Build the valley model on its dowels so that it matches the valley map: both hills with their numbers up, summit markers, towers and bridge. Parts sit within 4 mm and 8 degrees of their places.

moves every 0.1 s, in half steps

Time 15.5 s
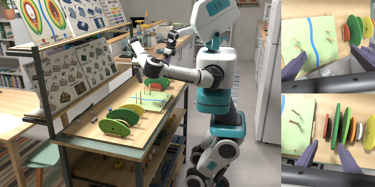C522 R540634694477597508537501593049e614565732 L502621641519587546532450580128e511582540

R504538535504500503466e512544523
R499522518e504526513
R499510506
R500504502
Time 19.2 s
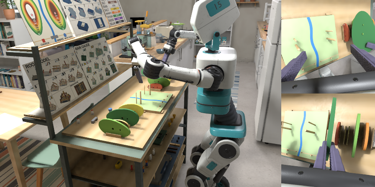C522 R533628688460589477535538585009e624582740 L502621641519587546532450580128e511582540

R469492413467500516500
R469494413467500514500
R467492413465498514500
R467492413463498514500
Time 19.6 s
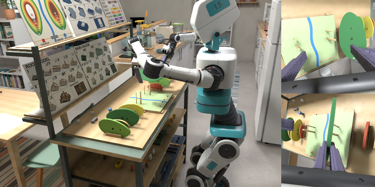C522 R525627669451575456530562573009e621583740 L502621641519587546532450580128e511582540

R469494413463498514500
R471494413465498512500e468502498
R472494420467498512500e464500496
R477496435474498510500
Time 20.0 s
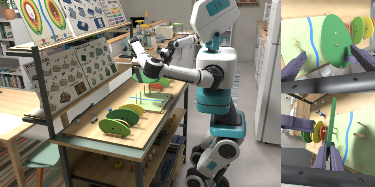C522 R518625650446556438522581554009e614584740 L502621641519587546532450580128e511582540

R484496454482498507500
R491498472489498504500 L500498500
hold
R500500498
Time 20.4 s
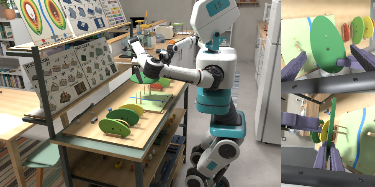C522 R516625644445548432519587546009e610585739 L502621641519587546532450580128e511582540

hold
hold
L508508501499494496500
L515516505497488493500
L519524507497486493500
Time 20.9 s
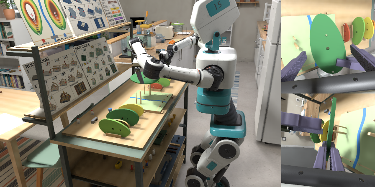C522 R516625644445548432519587546009e610585739 L504623641519587546526450583128e511583540

L518528511497488493500
L512526510
L506518509500498498500
hold
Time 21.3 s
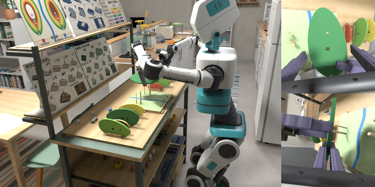C522 R516625644445548432519587546009e610585739 L506628643519587546521450584128e511584540

hold
L500500500500500500460
L500500500500500500460
L500500500500500500460
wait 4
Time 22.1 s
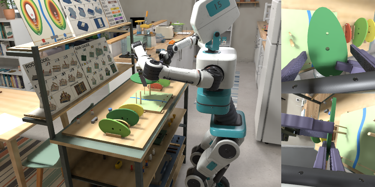C522 R516625644445548432519587546009e610585739 L506628643519586546521450584115e511584540

L500500500500500500460
L500500500500500500460
L500500500500500500490
R500500500500500500517 L500500500500500500490
L500500500500500500490
hold
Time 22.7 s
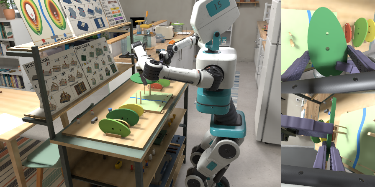C522 R516625644445549432519587546020e610585739 L506628643519586546521450584107e511584540

hold
R502498502
R508492510
R517486521
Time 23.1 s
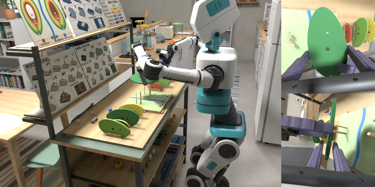C522 R517624645445548432519587546026e611586739 L506628643519587546521450584107e511584541

R525482541502500498500 L503502507496500501500
R532480561505498495500 L506508513489500504500
R533486579512496490500 L510518526480498509500
R526496590517492485500 L514524535474498512500
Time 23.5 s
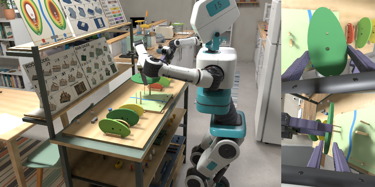C522 R523620658447554434522583551026e622590741 L507630647516591539522458588107e511581548

R521504597522490482500e514494499 L517528542469500513500
R518510603524488478500e498486498 L516532546469500515500
R516512602525488476500e486482498 L518532546469498515500
R516514602525490476500 L519530544469498513500
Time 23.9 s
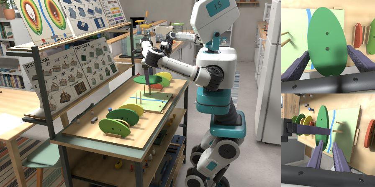C522 R528621680462571441529570566026e623589741 L511637656507599515524484596107e516576572

R515514600524490478500 L514530535476500512500
R514514592524490480500 L510528524482500509500
R510510571519492483500 L506520513491500504500
R507506550514494488500 L503512507498500502500
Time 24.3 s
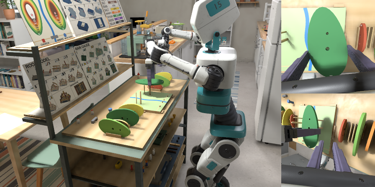C522 R531624701479585451532553578026e617585740 L514644662500600500524500597107e522578588

R503506527 L500506502
R500504510
R499502504502500498500
hold
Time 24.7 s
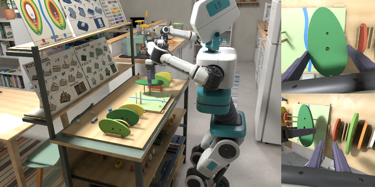C522 R531624703481586453532551580026e617585740 L514644663500600500524500597107e522578588

hold
hold
hold
L500502498498500502500
L500508498
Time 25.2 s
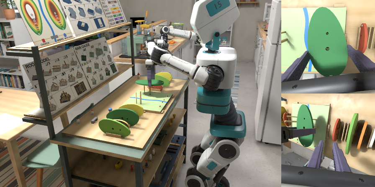C522 R531624703481587454533550580026e617585740 L514645662500600499524501597107e522578588

L500514500
L500518500
L500520500
L500526500
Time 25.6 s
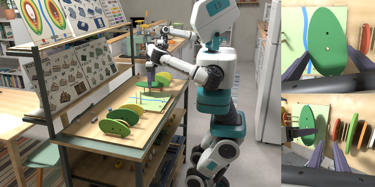C522 R531624703481587454533550580026e617585740 L514649662500600499524501597107e522579588

L500534500
L500546500
L500556500
L500556498e494522501
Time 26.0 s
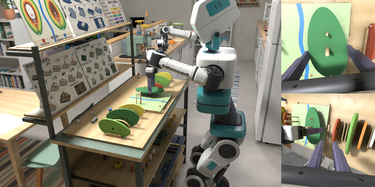C522 R531624703481587454533550580026e617585740 L514662662500600499524501597107e520585589

L500550498e496516499
L500534500
L500516500500500500515
L500504500
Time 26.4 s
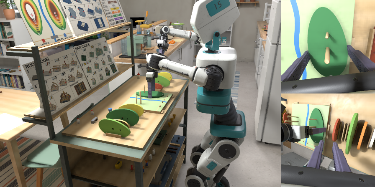C522 R531624703481587454533550580026e617585740 L514667662500600499525501597107e520587589

hold
hold
L500500500
hold
L500498500
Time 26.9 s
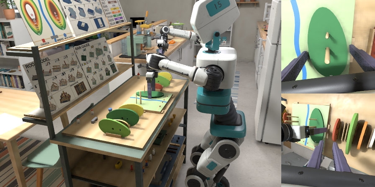C522 R531624703481587454533550580026e617585740 L514666662500600499524501597122e520587589

L500488500
L500472498
L496452487500502502500
R500498498 L492436474501502504500
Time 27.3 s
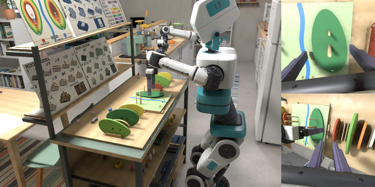C522 R531624703481586454533550580026e617585740 L513658660498600500525501597122e520584587

R494498487 L489428457503502505500
R487498471e487486496 L484428440501502504500
R475496447e473478491 L480430431501504504500
R466494427500500500540e460476487 L479430425501504504500
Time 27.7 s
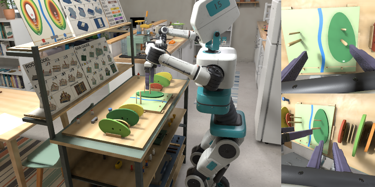C522 R527624694481587454533550580026e613582739 L510642647494600502527500596122e517574573

R460494416500500500540e450476483 L479432423501504504500
R455494409500500500540e443476480 L477436423501504506500
R454494406498500500540e438472473 L476450418499502506500
R456494407498500502540e439472469 L475464412499502504500
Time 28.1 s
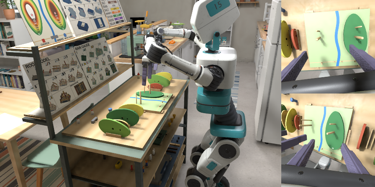C522 R516622671481587454533550580097e597575732 L504629626489599504530499595122e517567549

R456492407500500502540e437474464 L474480408501504504500
R456492407500500500531e434474458 L473492402501504506500
R459494413e443478457 L471498399501502506500
R463494424e451484459 L471500399499502504460
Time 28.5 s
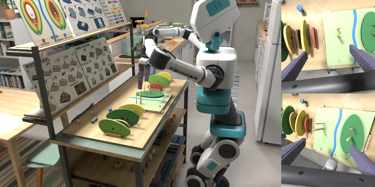C522 R508621654482587454533550580128e586570724 L498628607485599506532499595122e518568532

R473494446e465490469 L471500399499502504460
R486498467e481494482 L471502401501504506460
R493498484 L473508402501504506460
L473514402499502506460
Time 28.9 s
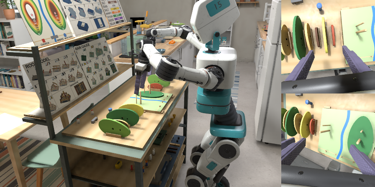C522 R505620647482587454533550580128e580568719 L492629584481598508535499594082e525575511

L471520401499502506460e542536424
L473524404501502506460e547538429
L475524412501502504467
L475526424499502504500
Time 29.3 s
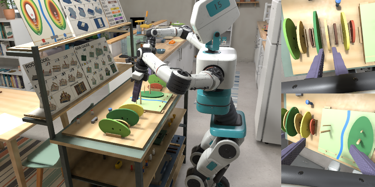C522 R505620647481587453533550580128e580569719 L486634564477597509537500593024e535584494

L481524448499502504500
L489520472
L494512487
L497506495
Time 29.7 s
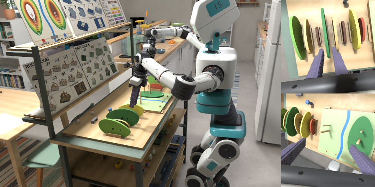C522 R505620647481587453533550580128e580569719 L484638558476597510538500593024e539589490

hold
hold
hold
L498510502
L493524503
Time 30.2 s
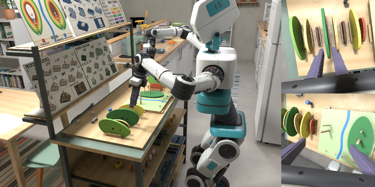C522 R505620647481587453533550580128e580569719 L483639558476597509537501593024e539589490

L489538502
L487544502
L487544502
L489540502
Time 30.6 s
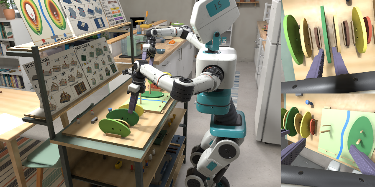C522 R505620647481587454533550580128e580569719 L481648559476597509537501593024e538592490

L493530503
L496516501
L498506502
hold
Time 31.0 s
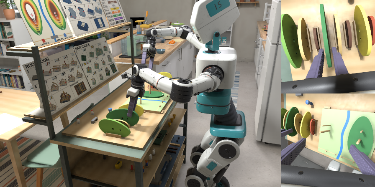C522 R505620647481587454533550580128e580569719 L480652559476597509537501593024e537593490

hold
L500500500500500500476
hold
hold
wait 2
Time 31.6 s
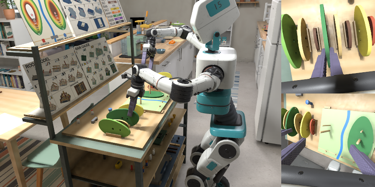C522 R505620647481587454533550580128e580569719 L480653559476597509537501593009e537593490

hold
hold
R500502502 L500492500
L500482500
R500502502 L500462500e499484504
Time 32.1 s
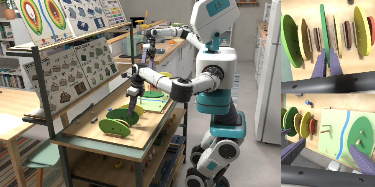C522 R505621648481587454533550580128e580569719 L480651559476597509537500593009e537592490

L502444500e502478502
L501428504502500500500e499476506
L504420511504500499500
L513430529511500498500
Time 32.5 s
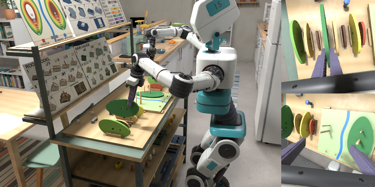C522 R505621648481587453533550580128e580569720 L480636560477597511538499593009e537587492

L519450550517498495500
L528472570526498492500
L535486586532500490500
L541494591536500490500
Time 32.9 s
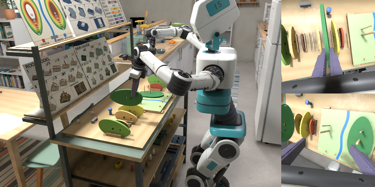C522 R505621648481587454533550580128e580569720 L486628575482594528536480591009e535586494

L540496593537500488500e500506498
L540494593537500488500e498504502
R500500500 L540494593537500488500e493510505
L542496593535500486500e491512504
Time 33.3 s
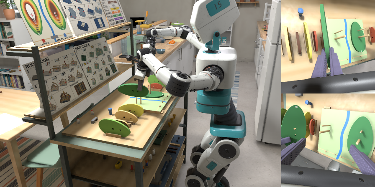C522 R505621648481587454533550580128e580569720 L495627596490585552533453582009e534587494

L540496595535500486500e489512506
L540496595535502486500e486510510
L540496593535502484500
L540496593535502484500
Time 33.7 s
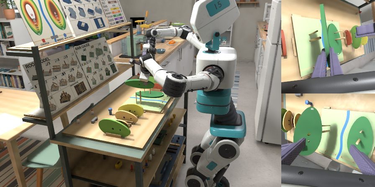C522 R505621648481587454533550580128e580569720 L504626616499569573527430566009e530589497

L539494590533502486500
L533494575529502487500
L526496558524502490500
L516498535515500495500
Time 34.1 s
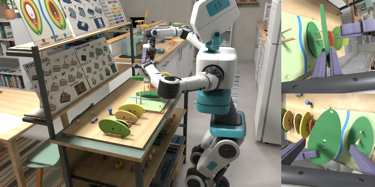C522 R505621648481587454533550580128e580569720 L512625633507551585520415549009e525594503

L507500518507500497500
L503500507
hold
hold
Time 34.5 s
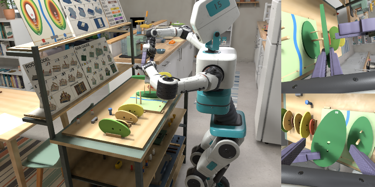C522 R505621648481587454533550580128e580569720 L513625636508549587519414547009e524594504

R505506495498506498500
R510514490497512493500
R509522483496516491500
R508526479495516493500
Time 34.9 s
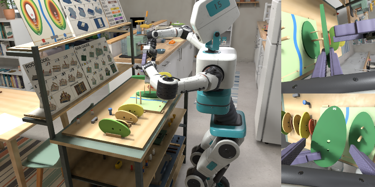C522 R506625645481586453543550575128e581569720 L513625636507549587519414547009e524594504

R503526482497510495500
R500522488498504498460
R499512494500500500460
R500504498500498500460
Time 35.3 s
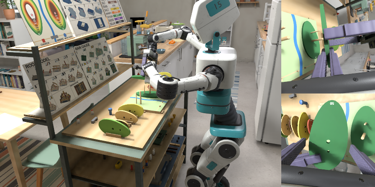C522 R507628643481586453546550573124e580570720 L513625636507549587519414547009e524594504

R500500500500500500460
R500500500500500500460
R500500500500500500490
R500500500500500500490 L500500500502500500517
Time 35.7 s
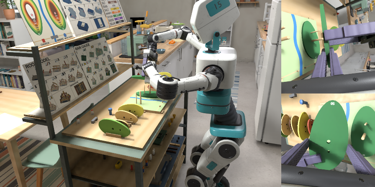C522 R507628643481586453545550574107e580570720 L513625636508549587519414547009e524594504

R500500500500500500490
hold
hold
hold
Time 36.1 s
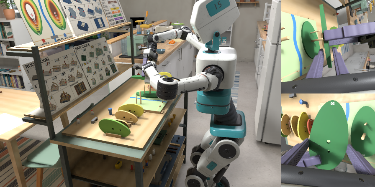C522 R507629643481586453545550574107e579570720 L513625636508548587519413546026e524595504

hold
R500498500500498500500 L500500498
R498500498503488505500 L500494488
R495502495510474510500 L497486473498500500500
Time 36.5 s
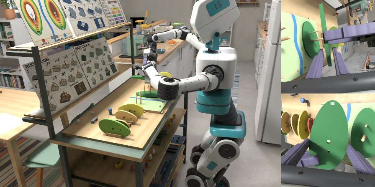C522 R506629642482587453539550578107e579570719 L513624634507548587519413547026e525595503

R490506490517452519500e476500477 L493480450496500501500e528494466
R486508485524432527500e467502470 L486480430493498505500e540494456
R487510483527418531500e461508467 L478490417486498508500e542500457
R483512483529410534500e460508462 L469502411480500509500e539500464
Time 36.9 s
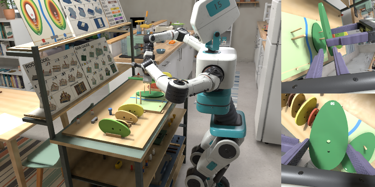C522 R503631639488591461481536591107e572571713 L509621617504556583522418554026e533594494

R483512483529408532500e461508458 L464512408476500510500
R483510481527406529500e463508457 L462518406473498513500
R483512481526404525500e463510455 L460522405471498513500
R483512483524402523500e464512453 L458522405469498513500
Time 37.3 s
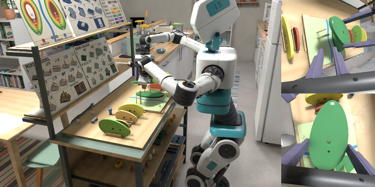C522 R500633635492596473418509556107e563574703 L500625597497571570528433569026e540595488

R483512483523402520500e468510452 L458522405469498513500
R483510483521402518500e469510448 L458522405469500513500
R483510481520402514500e471512444 L458520403470500511500
R483512481520400512500e472512440 L458522403470498511500
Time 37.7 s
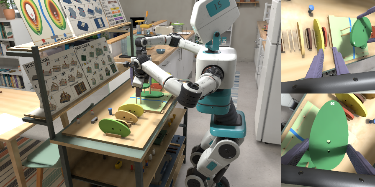C522 R496636631497599485402495483107e556576691 L491629575490584553533452582026e544595485

R483512481519400507500e475512437 L458522405470498511500
R483512483517402505500e479512437 L460520405470500511500
R484514485515414505500e485510449 L458522405470500511500
R490516488511432504500e490508464 L458522405468500510500
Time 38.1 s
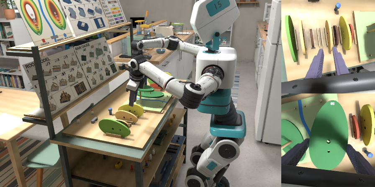C522 R492639627500600497436498423107e551579678 L482634554483593533536474590026e546596484

R493514493508458501500 L460520405468500510500
R496512497504478501500 L459520409470500509500
R498506500 L463522422474500508500
L472524442481500507500
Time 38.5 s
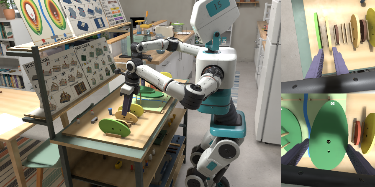C522 R492641627500600500449500414107e550581674 L474639535477596514537495593026e547596483

R500500500 L482520464487500504500
L489514484493500503500
L495508495
hold
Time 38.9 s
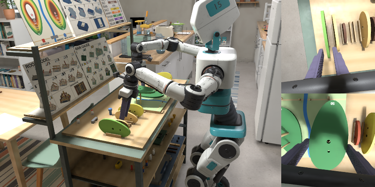C522 R492641627500600500448500414107e550581674 L472642532475596510537500593026e547597483

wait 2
R498502500
R498506500
R500514500 L500502502
R500518500 L496506499
